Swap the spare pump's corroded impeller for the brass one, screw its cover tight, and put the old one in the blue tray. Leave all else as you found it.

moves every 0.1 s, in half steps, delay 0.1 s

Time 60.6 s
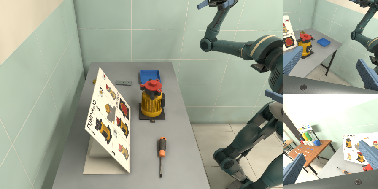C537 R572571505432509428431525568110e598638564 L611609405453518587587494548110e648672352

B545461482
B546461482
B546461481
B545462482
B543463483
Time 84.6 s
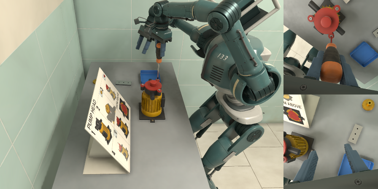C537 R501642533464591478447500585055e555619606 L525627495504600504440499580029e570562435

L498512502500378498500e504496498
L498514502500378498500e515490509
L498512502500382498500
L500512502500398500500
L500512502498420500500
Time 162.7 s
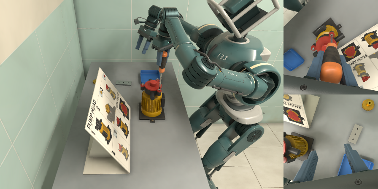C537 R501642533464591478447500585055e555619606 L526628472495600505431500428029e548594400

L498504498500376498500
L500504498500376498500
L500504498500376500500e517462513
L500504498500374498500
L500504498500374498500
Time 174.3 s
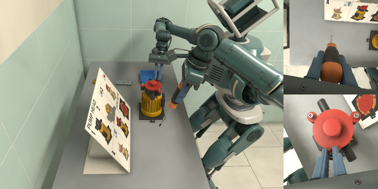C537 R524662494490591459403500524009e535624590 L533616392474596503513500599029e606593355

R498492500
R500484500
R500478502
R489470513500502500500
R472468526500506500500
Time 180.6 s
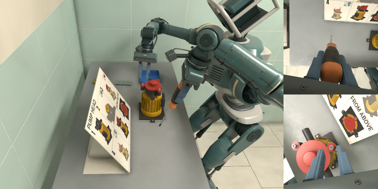C537 R505656485490591459403500525024e527622579 L533616392474596503513500599029e606593355

hold
R498506496
R497512490
R495522486
R495528486
R497526490
R498520494500500502476
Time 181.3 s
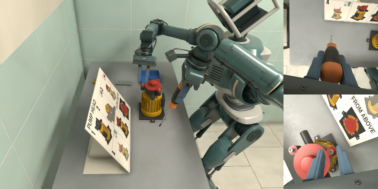C537 R505660482490591459403501525024e525624577 L533616392474596503513500599029e606593355

hold
hold
hold
hold
hold
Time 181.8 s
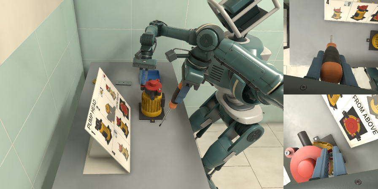C537 R504663482489591459403500525009e525625577 L533616392474596503513500599029e606593355

hold
R500498502
R500492502
R500484500
R500476502
R499470516500502500500
R495466536500504500500
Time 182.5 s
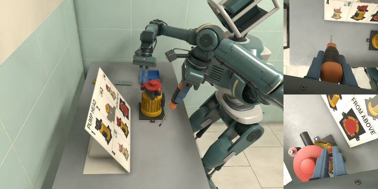C537 R504659482489591459403500525009e525623577 L533616392474596503513500599029e606593355

R493472566500510500500
R489482595500514500500
R485496613500516500500
R481510617500518498500
R474534606500518498500
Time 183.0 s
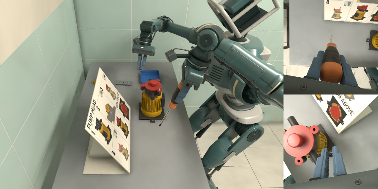C537 R501655508484591461407500537009e540623596 L533616392474596503513500599029e606593355

R464556596500518500500
R457574587502518500500
R454582581502518500500
R454586579500518500500
R454586579500520502500
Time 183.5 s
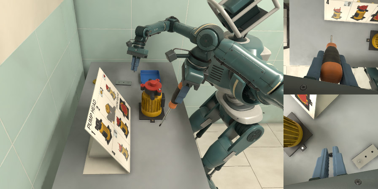C537 R491672529479591464414500551009e552627604 L533616392474596503513500599029e606593355

R454586579500520502500
R452584578500518500500
R456580573500516500500
R463570563500516500500
R474548544500512502500e494502498
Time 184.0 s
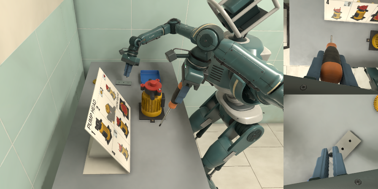C537 R479696551473591468424501565009e557631606 L533616392474596503513500599029e606593355

R486526523
R493508510502502500500
hold
hold
hold
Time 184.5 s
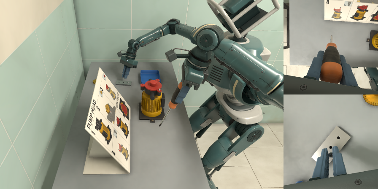C537 R477699554472591469426500567009e556631606 L533616392474596503513500599029e606593355

hold
hold
R500498498
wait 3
R496504496
R493508491
R491514489
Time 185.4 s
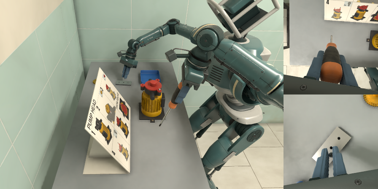C537 R476699553472591469426500567009e555631605 L533616392474596503513500599029e606593355

R491516489500500502500
R493518491
R496520496
R498518500
R500516500
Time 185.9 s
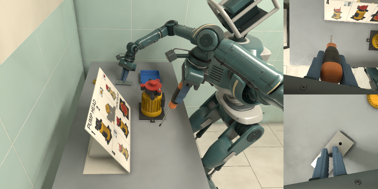C537 R474703551471591469425499567009e553633604 L533616392474596503513500599029e606593355

R500510500
R500506500
hold
hold
hold
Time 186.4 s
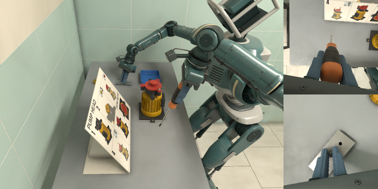C537 R474706551471591469425499567009e553633604 L533616392474596503513500599029e606593355

R500500500500500500514
hold
hold
hold
R500494500
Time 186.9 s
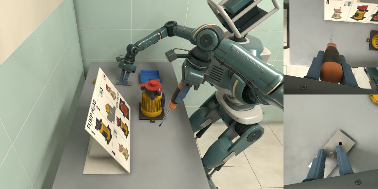C537 R474706551471591469425499567023e553633604 L533616392474596503513500599029e606593355

R500484500
R507466492
R516446477500496500500
R527428458500490500500
R539416439500486500500
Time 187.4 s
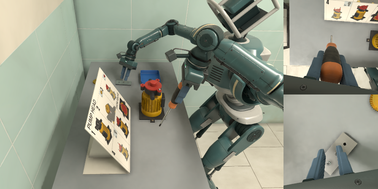C537 R477697548472591468424499565023e554632605 L533616392474597503513500599029e606593355

R548410426500484500500
R552408422500484498500
R552408420500484498500
R553408418500482500500
R552410420500482500500e466478479
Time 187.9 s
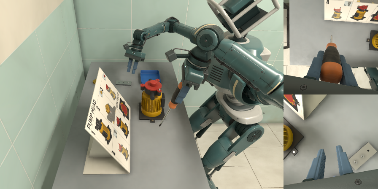C537 R491670526477591464415499553023e551627603 L533616392474597503513500599029e606593355

R555414418500482498500e458474473 Le500498500
R559428414500482498500e453476464
R563452407500482500500
R568474401500484500500
R572490395498484500500
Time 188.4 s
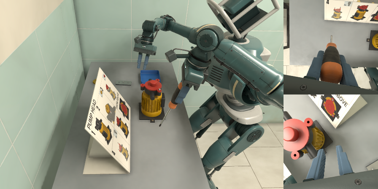C537 R507654502483591462408499539023e538621593 L533616392474597503513500599029e606593355

R572502395498484500500
R572508397500484500500
R563512409500486500500e448486422
R550514430500488498500e461494433
R532512454498492498500e477500458
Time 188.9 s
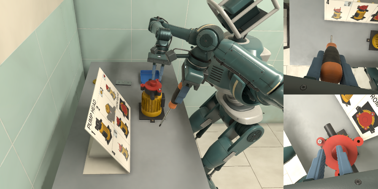C537 R524656477488591460403499526023e523619573 L533616392474597503513500599029e606593355

R516508479
R504504494
hold
hold
R496504494
R497510488
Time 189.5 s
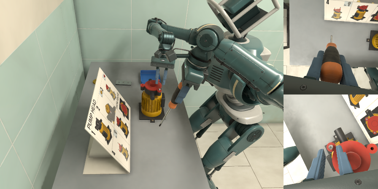C537 R526657474490591459403500524023e522619570 L533616392474596503513500599029e606593355

R495516484
R495520484
R497522490
R500518496502500500477
hold
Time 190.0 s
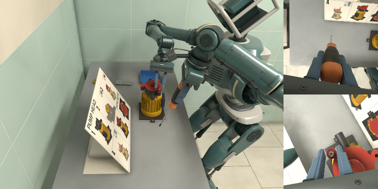C537 R525662471490591459403500524023e520622567 L533616392474596503513500599029e606593355

R500502500
hold
hold
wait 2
R500498500
R500492500
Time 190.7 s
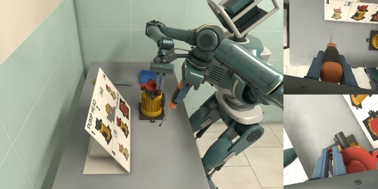C537 R525663470490591460403500524009e520622567 L533616392474596503513500599029e606593355

R500484500
R498476502
R491470513500502502500
R479468532500504500500
R461474561500508500500
